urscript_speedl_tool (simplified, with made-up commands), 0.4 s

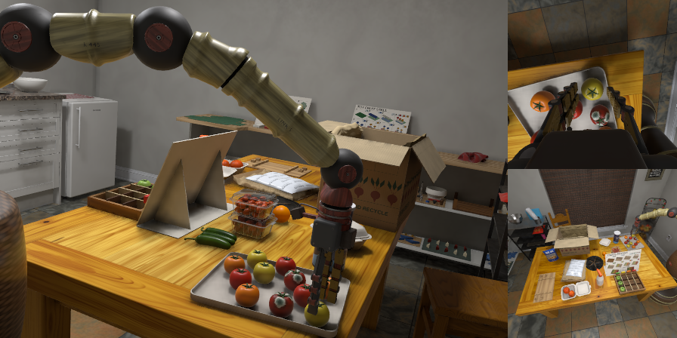R 190 457 869, -1 100 0, -51 -1 -86, 62. Base. Camera 1302, 2 22 97, 99 -11 0

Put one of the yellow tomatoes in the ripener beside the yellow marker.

speedl(in_tool([-0.001, 0.000, 0.020, 0.00, 0.00, 0.00]), a=5)
rq_move(136)
set_base([0.000, 0.000, 0.000])
